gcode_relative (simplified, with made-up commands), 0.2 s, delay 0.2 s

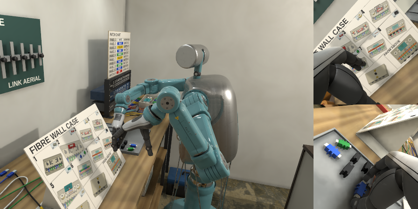R 473 168 23, 0 0 -100, -3 100 0, 26, tips 15 18 124, 15 75 125, 6 44 74. L 271 541 199, 0 0 -100, -100 0 0, 96, tips 15 12 123, 21 -106 124, 4 -106 125. Base. Camera 79 1179 574, 18 -94 -30, -97 -22 8

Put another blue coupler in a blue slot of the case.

T1 G91 G1 X0.0 Y0.0 Z0.0 A0.0 B0.0 C0.0 S8.3
T1 M100 (thumb) 0.0 0.8 -0.9
T1 M100 (index) 0.0 -1.8 -0.9
